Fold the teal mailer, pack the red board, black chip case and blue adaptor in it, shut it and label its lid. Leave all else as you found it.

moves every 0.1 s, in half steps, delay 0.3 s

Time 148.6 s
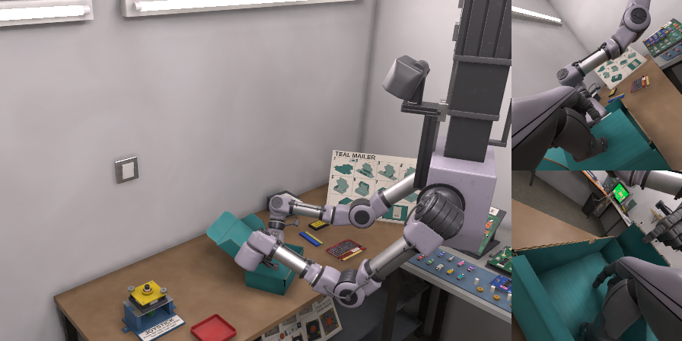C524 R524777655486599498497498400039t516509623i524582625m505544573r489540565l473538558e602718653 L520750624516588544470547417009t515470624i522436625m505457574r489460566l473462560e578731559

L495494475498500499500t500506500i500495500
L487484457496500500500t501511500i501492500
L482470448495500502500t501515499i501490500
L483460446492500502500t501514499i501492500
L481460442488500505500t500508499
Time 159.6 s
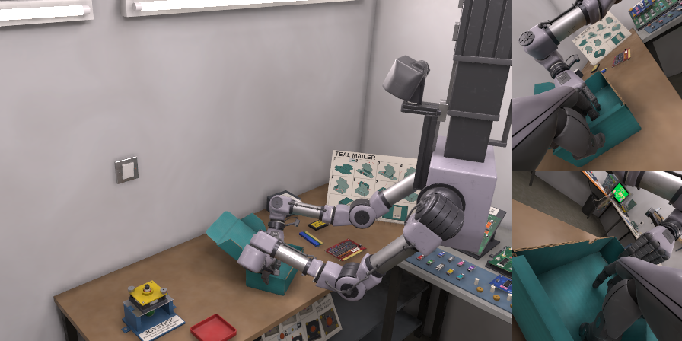C524 R524777655486599498497498400039t516508623i524581625m505544573r489540565l473538558e602718653 L518768621506598519468520408000t514462622i521444623m505457570r489460561l473462556e580730568

L506512501497502501500
L508516502496500500500m500500497r500499498l500499498
L509522500496500500500
L512526499t503478490m500499498r500499499l500499498
L513530500i498520490
L515532501498500499500
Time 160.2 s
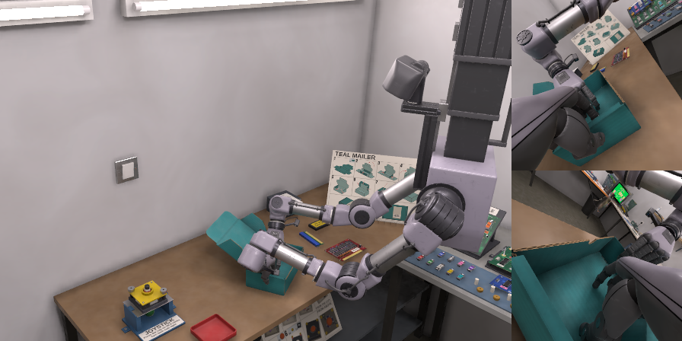C524 R524777655486599498497498400039t516508623i524581625m505544573r489540565l473538558e602718653 L517769621506598517467518407000t514461622i521443623m505457565r488459557l473461553e580730568

L515532501496500500500
L515532501
hold
hold
R507502499500500500500
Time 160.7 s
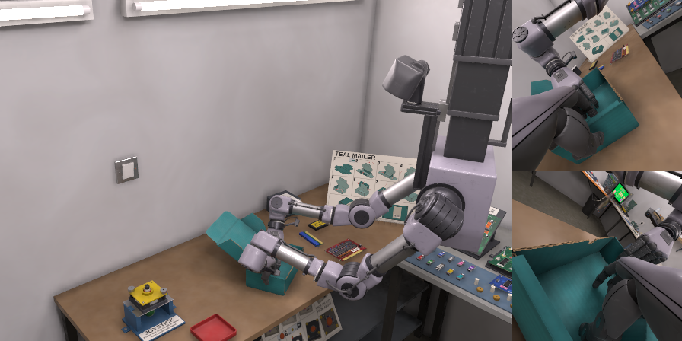C524 R524777655486599498497498400039t516508623i524581625m505544573r489540565l473538558e602718653 L517770620504599516467516407000t514460621i521442623m505455563r488458556l472460551e581731569

hold
hold
hold
hold
R506502501
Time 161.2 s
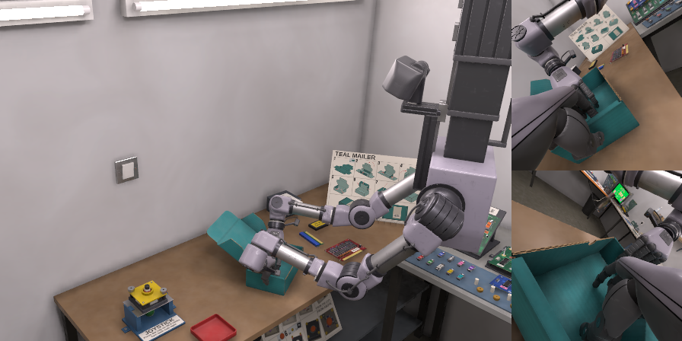C524 R524777655486599498497498400040t515509624i524583625m505544573r489540565l473538558e602718653 L517770620504599516467516407000t514460621i521442623m505455562r488458556l472460551e581731569

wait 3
L513522500500502496500t503483494i499516493r500499500
Rm500500501l500500501 L511514501502502496500t501494498i499506498
Rt500499500i500502500 L508506502t501500500i500499500r500501500
Rt500498500m500500501 L505498503t501500500r500501500
R505506498m500500501r500500501 L503494504t501500500
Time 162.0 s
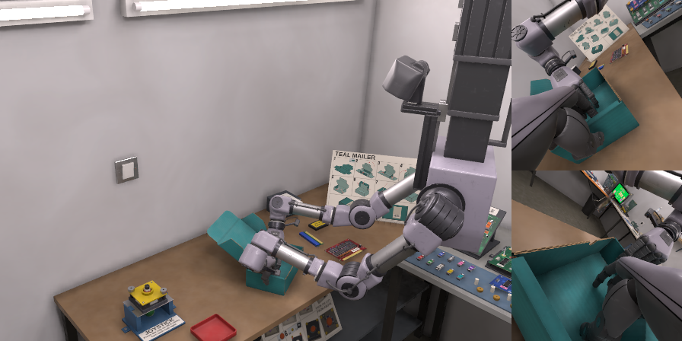C524 R524777655486599498497498400040t515509624i524584626m505544573r489540565l473538558e603718653 L517770620504599516467516407000t514460621i521442623m505455563r488458556l472460551e581731569

R505508498i500502500 L499490502t500500499i500500499
R504496497i500503500 L499484502t500501499i500498500
R504478497 L500480500t500509500i501492501m500500502r500501502l500501502
R501452498500500500500i500501500 L500466500t500516502i501488502m500500506r500501505l500501504
R500434500 L498450499t501513502m500502507r500500506l501502505
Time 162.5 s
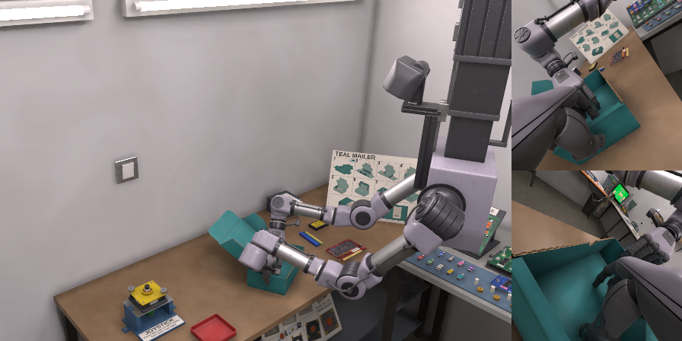C524 R525777655486599498497498400041t515507624i524584625m505543574r489540566l473538559e603719653 L518769621505599516467517407000t514463622i522440623m505456563r488458556l472460551e581730569

R499416502 L500438500i500495501m500501507r500501506l500501505
R499412502 L500442500t500502501m500500505r500501505l500501504
R500442500 L500464500t500501501m500499504l500500503
Lr500500502
R501502498
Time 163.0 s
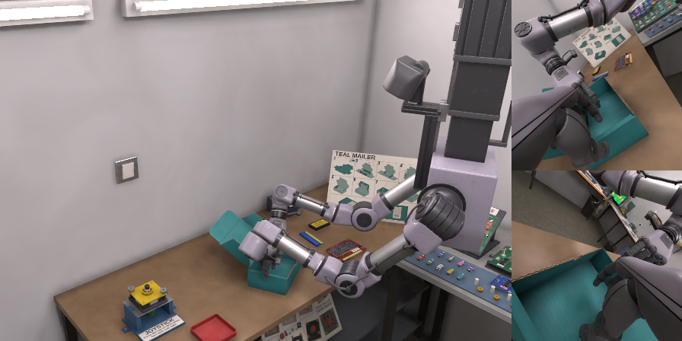C524 R526762655486599498497498400043t515507624i524587625m505543574r489540566l473538559e603719651 L518757621505599516467517407020t515478623i523428625m505457570r489459562l473462556e580729570

hold
hold
L500500500
Rt500499500
Rt500495501i500505501
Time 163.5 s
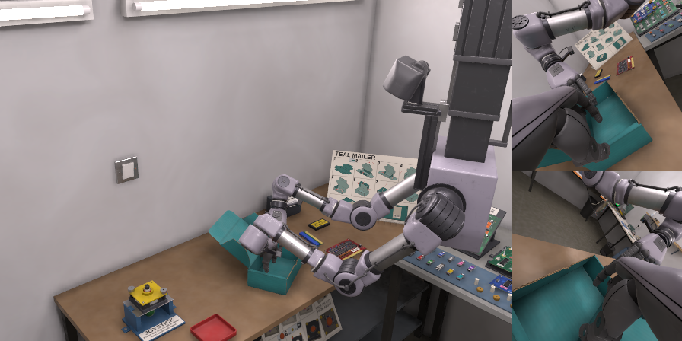C524 R526755655486599498497498400043t515507624i524587625m505543574r489540566l473538559e602718651 L518752621505599516467517407022t515479624i523428625m505456574r489460566l473462559e579728570

Rt500489501i501512501
Rt501486500i502515499
Rt500486498i501512498
hold
Rt500496499
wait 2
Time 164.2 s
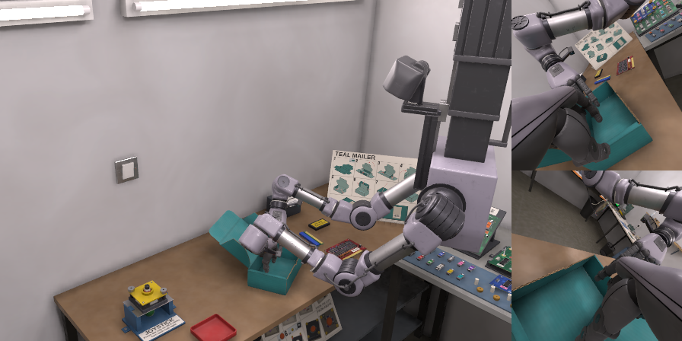C524 R526755655486599498497498400063t515494625i525600626m505543574r489540566l473538559e602718651 L518752621505599516467517407022t515479624i523428625m505456574r489460566l473462559e579728570

R518496517498516499500t500503501i499497501
R538490531498530499500t500506501i499493501
R551490541497536496500t500509501i499490501
R554492547497536496500t500511500i499490500
R561500555496534498500t500511499i499490498
R575506564495532497500t500511493i499490493
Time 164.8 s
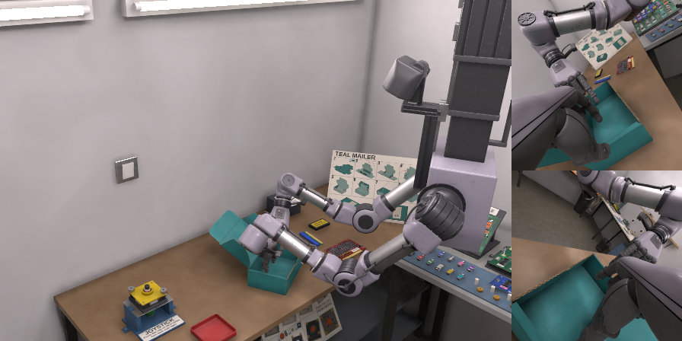C524 R529754658486599499486497401067t515491624i526602626m505543574r489540566l473538559e607723651 L518752621505599516467517407022t515479624i523428625m505456574r489460566l473462559e579728570

R580510567496526495500t500511489i499490489
R579510569495522497500t500504493i500496493
R579512569495514497500t500504493i500496493
R581514570495508497500t500502500i500498500r500500499
R577516568495502497500t500510499i499491498m500500498r500500498l500500498
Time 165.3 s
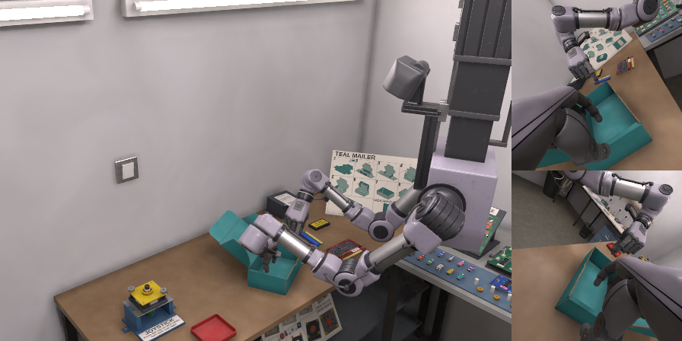C524 R546753672488599500458495409042t515507621i524585621m505543574r489540566l473538559e626736661 L518752621505599516467517407022t515479624i523428625m505456574r489460566l473462559e579728570

R577518568495496497500t500501499i500500499m500501500r500500499l500500501
R577520568495490497500t501505498i500496498m500500499r500500499l500500499
R576522570495486497500t501508498i500493498m500500497r500500497l500500498
R572524565496478495500t500498500i500501500m500500501r500500501l500500501
R565526557497472496500t500494499i501505500m500500502
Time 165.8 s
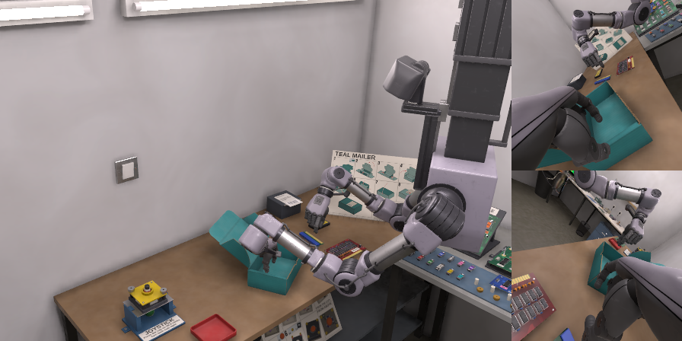C524 R568757690491599496450492414028t515516614i523576614m505544573r489540565l473538558e653738686 L518752621505599516467517407022t515479624i523428625m505456574r489460566l473462559e579728570

R557530551496468498500l500500502
R548530541496468498500
R528518524499480497500
R507506508501492498500
hold
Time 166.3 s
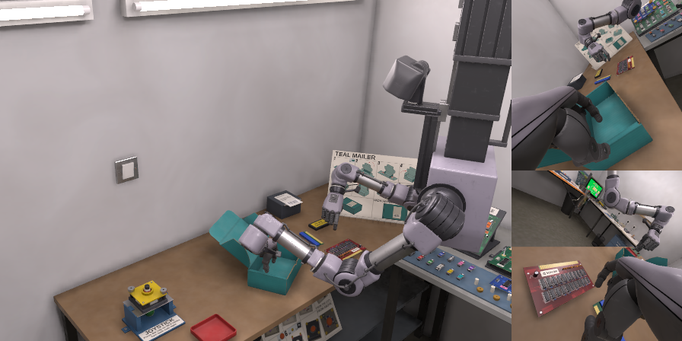C524 R589764708495599491471490405032t516514612i524578613m505544574r489540566l473538560e668727704 L518752621505599516467517407022t515479624i523428625m505456574r489460566l473462559e579728570

hold
hold
hold
L497500501
L496498503
L496498503
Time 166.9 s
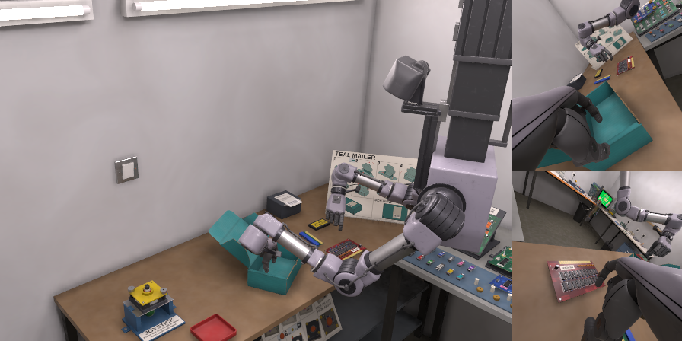C524 R593767712497599490480489403033t516513611i524579613m505544574r489540566l473538560e667727705 L518752621505599516467517407022t515479624i523428625m505456574r489460566l473462559e579728570

hold
hold
hold
B498499503
B494495510
R503500499 B488489520
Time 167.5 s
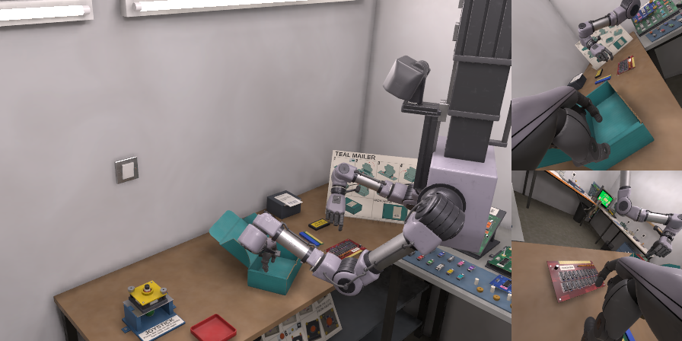C524 R593767712497599490480489403033t516513611i524579613m505544574r489540566l473538560e667727705 L518752621505599516467517407022t515479624i523428625m505456574r489460566l473462559e578728571

B481484531
B475479541
B470474549
B466470557
B462466565
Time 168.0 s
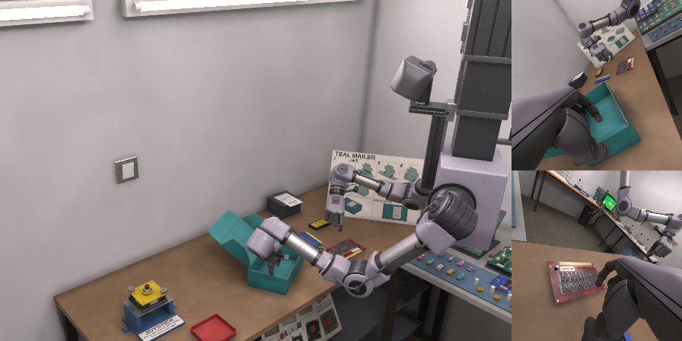C524 R592767709497599490487490401033t516513611i524579613m505544574r489540566l473538560e667727708 L523752614504599517474517405022t515479624i523428625m505456574r489460566l473462559e586728568

B460463569
B457460574
B456459576
B455458578
B454456580
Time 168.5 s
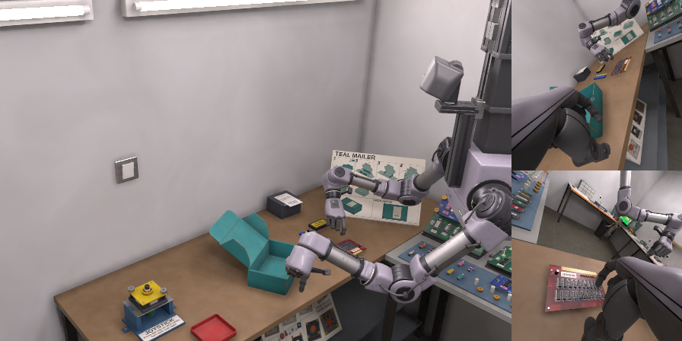C524 R591767702500599489511489401033t516513611i524579613m505544574r489540566l473538560e664727717 L547752593500599517497517402022t515479624i523428625m505456574r489460566l473462559e617728563

B455458578
B457460574
B459462570
B462465565
R499500502 B465469559
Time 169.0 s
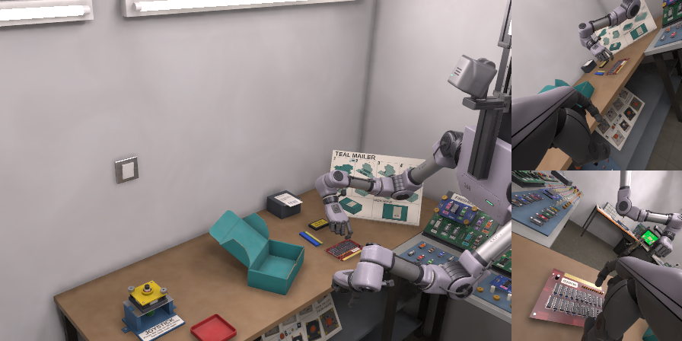C524 R593767693503599490539490409033t516513611i524579613m505544574r489540566l473538560e658727729 L583752576495598517526517405022t515479624i523428625m505456574r489460566l473462559e658728568

B468472554
B474477545
B480482535
B485487525
B490492515
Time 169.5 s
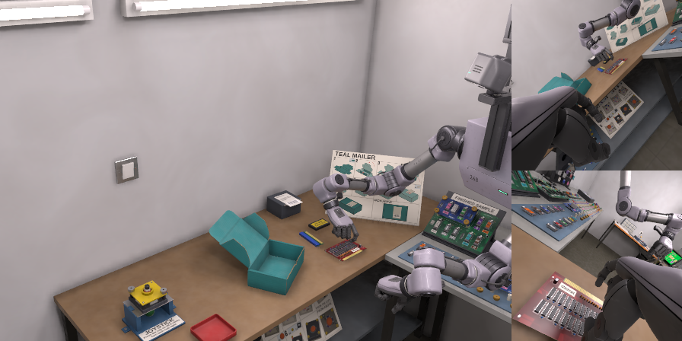C524 R596767687506599491559490420033t516513611i524579613m505544574r489540566l473538560e650727737 L613752570491598515548517414022t515479624i523428625m505456574r489460566l473462559e689728581

B496497506
hold
hold
hold
hold
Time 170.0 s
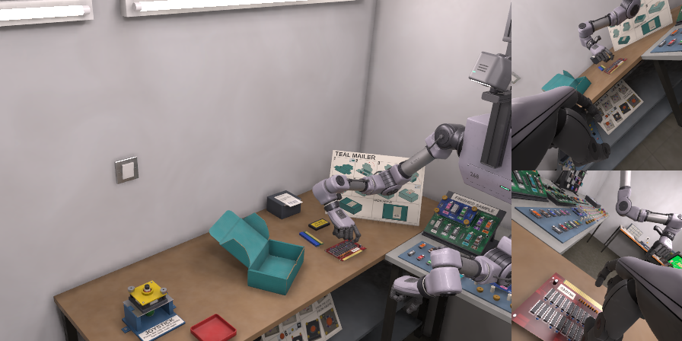C524 R596767685506599491565490424033t516513611i524579613m505544574r489540566l473538560e647727740 L622752570490599514553517417022t515479624i523428625m505456574r489460566l473462559e699728587

hold
Ri500499501
Ri500495503
hold
Ri500495502
Ri500499502
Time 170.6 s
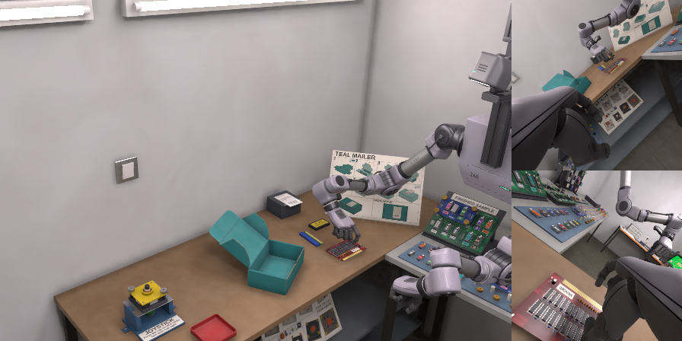C524 R596767685506599491565489424033t516513611i524579613m505544574r489540566l473538560e647727740 L622752570490599514553517417022t515479624i523428625m505456574r489460566l473462559e699728587

Ri500501502
Ri500502502
Ri500503502
Ri500503502
Ri500503502
Ri500503502
Ri500503502
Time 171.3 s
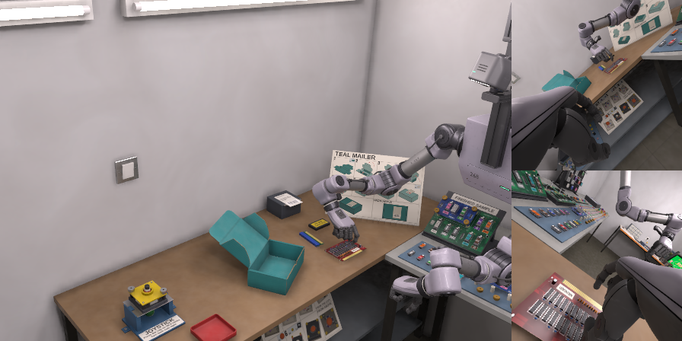C524 R596767685506599491565489424033t516513611i523577619m505544574r489540566l473538560e647727740 L622752570490599514553517417022t515479624i523428625m505456574r489460566l473462559e699728587

Ri500504502
R499500506i500504502
R487504538501500498500i500504501
R478508567499498497500i500504501
R482506551i500504501
R495502518501500498500i500504501
Ri500504501
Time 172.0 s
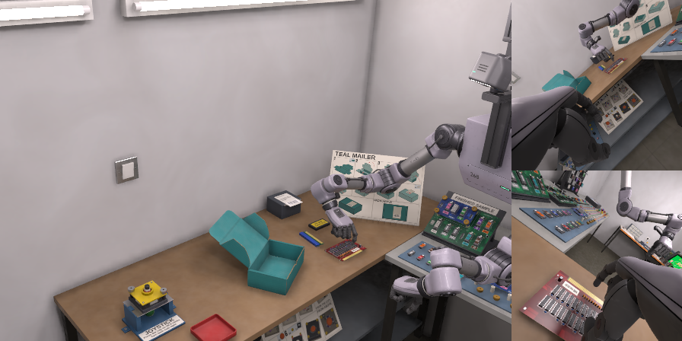C524 R595767688506599491565489424036t516513611i524584623m505544574r489540566l473538560e646725742 L622752570490599514553517417022t515479624i523428625m505456574r489460566l473462559e699728587

Ri500504501
R497500501i500504501
R497504501i500504500
R500510500i501505500
R500512500i501505500
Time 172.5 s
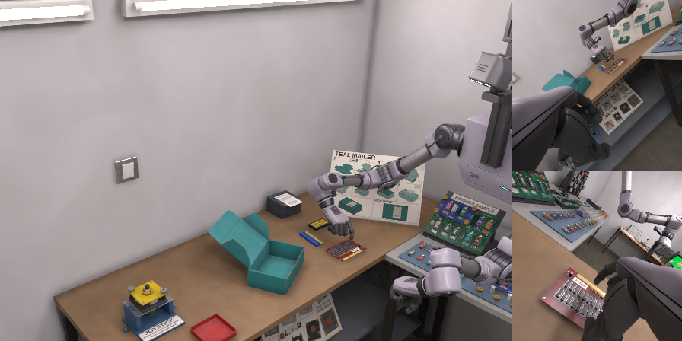C524 R593768695508599491565488425040t516513611i525592625m505544574r489540566l473538560e645722745 L622752570490599514553517417022t515479624i523428625m505456574r489460566l473462559e699728587

R500512500i500504500
R500510500i500504500
R500510500i501504500
R500510500500498500500i501505499
R500510500i501505499
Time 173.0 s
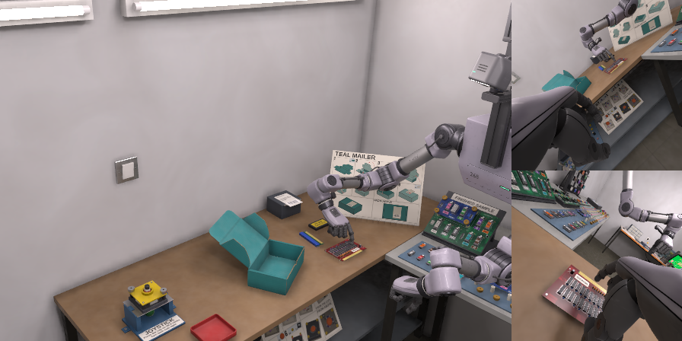C524 R593770695508599491565488425043t516513611i525599625m505544574r489540566l473538560e645723743 L622752570490599514553517417022t515479624i523428625m505456574r489460566l473462559e699728587

R500510500i501506499
R500510500
R500510500i501506498
R500512500
R500512500
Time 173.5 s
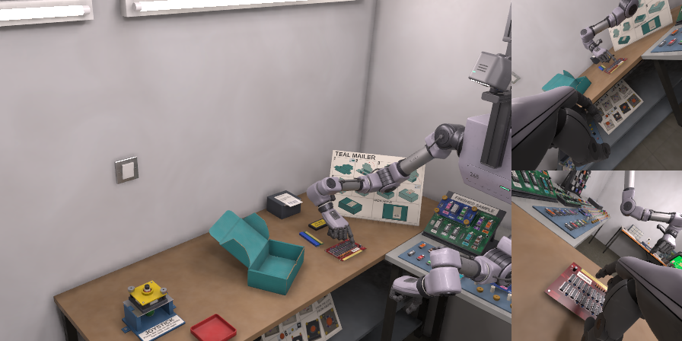C524 R593773695508599491565488425048t516513611i526608623m505544574r489540566l473538560e645725742 L622752570490599514553517417022t515479624i523428625m505456574r489460566l473462559e699728587

R498510499
R498512499
R500516500
R500520500
R500520500
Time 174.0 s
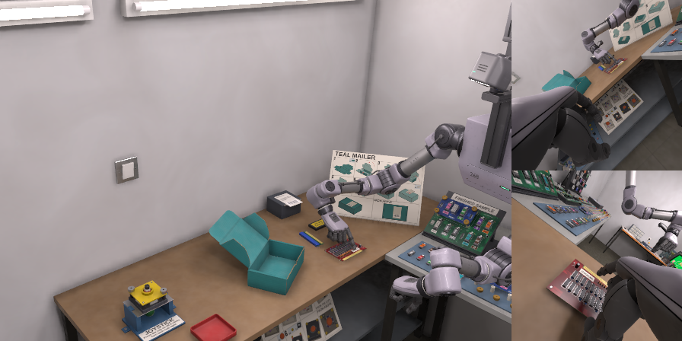C524 R593776695508599491565488425050t516513611i527613621m505544574r489540566l473538560e646726740 L622752570490599514553517417022t515479624i523428625m505456574r489460566l473462559e699728587

R500510500
Ri500499501
Ri500497502
Ri500495503
Ri499489505
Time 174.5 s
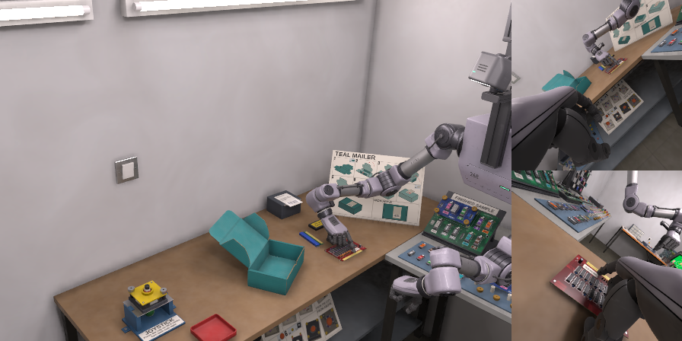C524 R593780695508599491565488425051t516513611i527615620m505544574r489540566l473538560e646727738 L621752570490599514553517417022t515479624i523428625m505456574r489460566l473462559e699728587

Ri499486505
Ri498483505
Ri498481504
R498506504503500504500i498480504
Ri498479500
Ri498479498
Ri498478496
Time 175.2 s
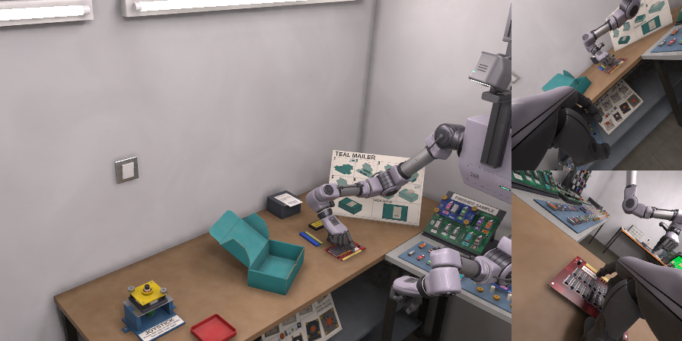C524 R593780694509599490565487426048t516513611i526608623m505544574r489540566l473538560e646727738 L622752570490599514553517417022t515479624i523428625m505456574r489460566l473462559e699728587

Ri498480496
Ri499483495
Ri499485495
Rt500504500i499490502m500500499
Rt500506499i499492503m500500497r500500498l500500498
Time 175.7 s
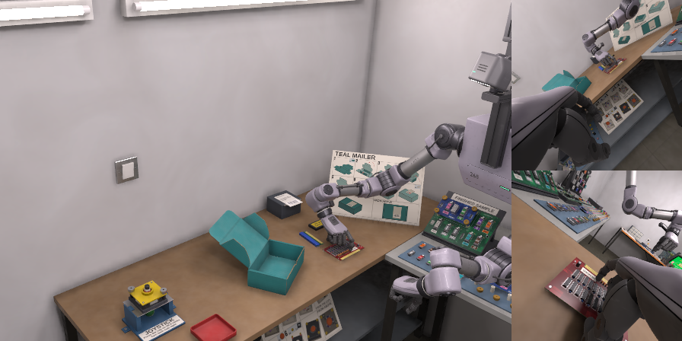C524 R593779694509599490565486426041t516513611i525594618m505544574r489540566l473538560e646727738 L622752570490599514553517417022t515479624i523428625m505456574r489460566l473462559e699728587

Rr500500497
Ri499492502m500500497l500500497
Ri499491501m500500497r500501498
Rr500501498l500501498
hold
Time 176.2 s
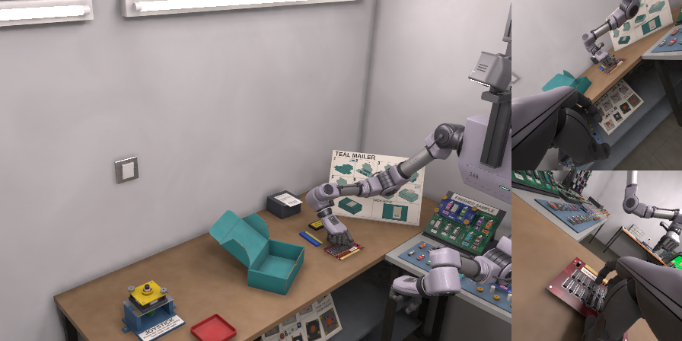C524 R592779695508599491566488426035t516515611i524587617m505544573r489540565l473538559e646727738 L621752570490599514553517417022t515479624i523428625m505456574r489460566l473462559e699728587

hold
R504498500
R503486495502502501500
R498476474502516501500
R494470452501530503500
R492468442501536503500
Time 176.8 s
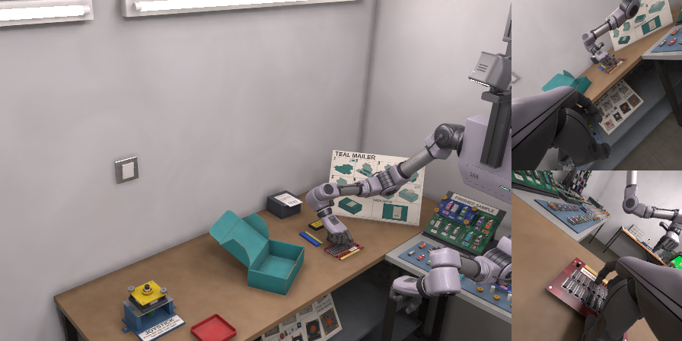C524 R593779695508599491566488425035t516515611i524586618m505544569r489541561l473539556e646727739 L621752570490599514553517417022t515479624i523428625m505456574r489460566l473462559e699728587

R492468439500538500500
R489468440498538499500
R486468441497538501500
R486470441499538502500
R484470441500538500500
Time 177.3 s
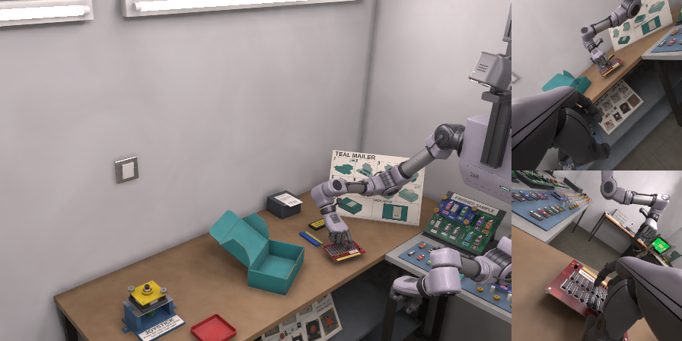C524 R591771683505599491544489411033t515516611i524583619m505544569r489541561l473539556e648728739 L622752570490599514553517417022t515479624i523428625m505456574r489460566l473462559e699728587

R482470441500538500500
R479470441500538500500
R478470443499538502500
R478470443499538502500
R475472441500538500500
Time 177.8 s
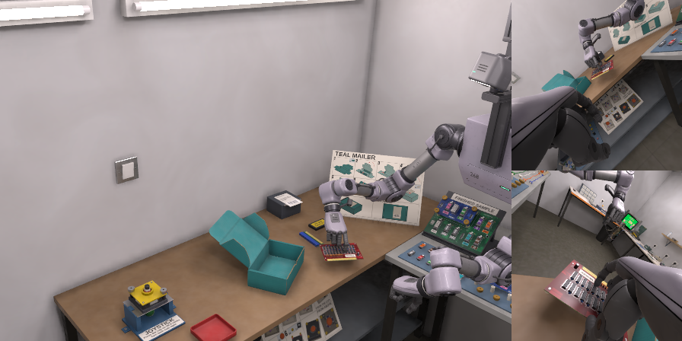C524 R586763666501599489509489401033t515516611i524583619m505544569r489541561l473539556e650732732 L622752570490599514553517417022t515479624i523428625m505456574r489460566l473462559e699728587

R472472442500538500500
R470472446499538502500
R467474446499538502500
R466476448502536501500
R463476446502536501500
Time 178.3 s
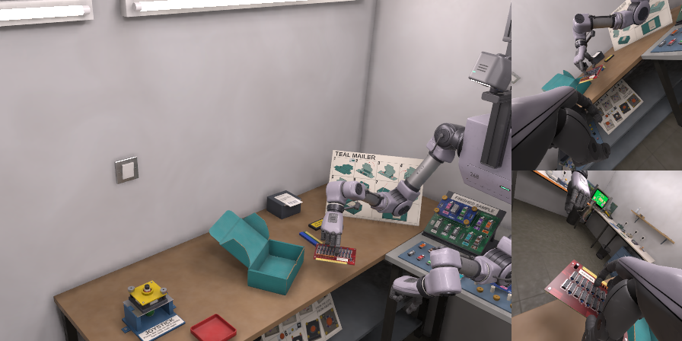C524 R579755651498599489474489404033t515516611i524583619m505544569r489541561l473539556e652738713 L622752570490599514553517417022t515479624i523428625m505456574r489460566l473462559e699728587

R459476449500538500500
R457478452500538500500
R453480457501538503500
R450480458501538503500
R445484462502536501500
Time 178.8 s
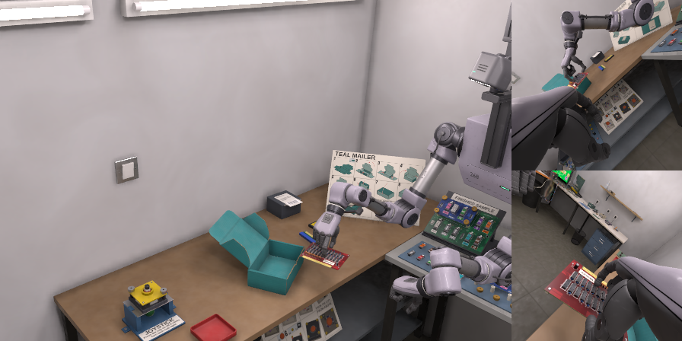C524 R569748636494599490442489420033t515516611i524583619m505544569r489541561l473539556e652736688 L622752570490599514553517417022t515479624i523428625m505456574r489460566l473462559e699728587

R441486466502536501500
R439490474502538501500
R437494482502538501500
R435502495501536503500
R434508506499538502500
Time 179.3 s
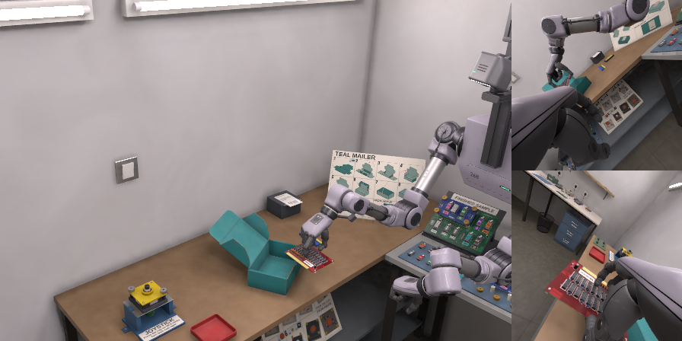C524 R555743626491599493417489445033t515516611i524583619m505544569r489541561l473539556e648728671 L622752570490599514553517417022t515479624i523428625m505456574r489460566l473462559e699728587

R439516522500538500500
R445520534502538501500
R457528547502538501500
R466532556502538501500
R477532560500538500500
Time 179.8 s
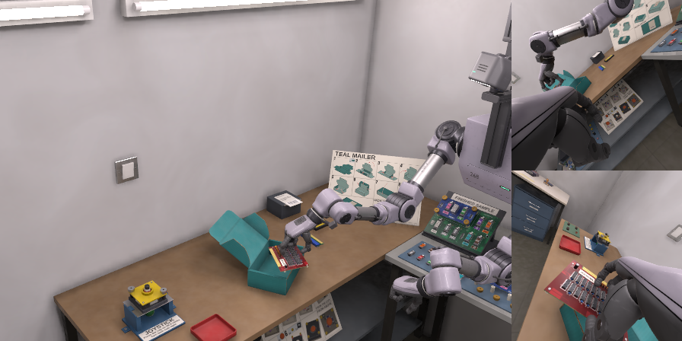C524 R538744625490599497403489478033t515516611i524583619m505544569r489541561l473539556e638716665 L622752570490599514553517417022t515479624i523428625m505456574r489460566l473462559e699728587

R486530561499538502500
R496532559502538501500
R501530557502536501500
R501518537500522500500
hold
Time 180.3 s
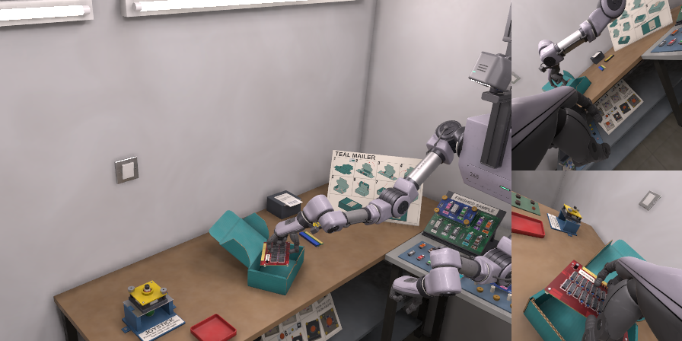C524 R530751640489599501402489514033t515516611i524583619m505544569r489541561l473539556e634714668 L622752570490599514553517417022t515479624i523428625m505456574r489460566l473462559e699728587

hold
hold
R500524500
R500550500
R500564500
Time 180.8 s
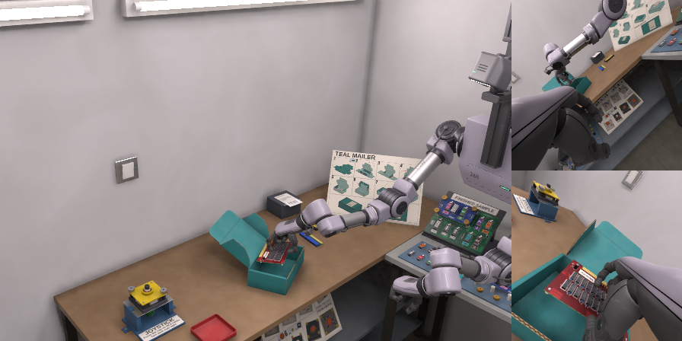C524 R530756648489599503405489530033t515516611i524583619m505544569r489541561l473539556e633715671 L622752570490599514553517417022t515479624i523428625m505456574r489460566l473462559e699728587

R500566500
R500560500
R500552500
R500542500
R500528500
